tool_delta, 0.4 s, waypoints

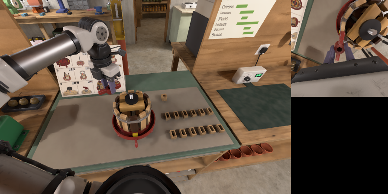R -151 345 383, -1 100 0, 84 1 -55, 29. Base. Camera 1469, 0 72 70, 100 0 0

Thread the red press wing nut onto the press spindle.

R523588467499501493489 B500500500
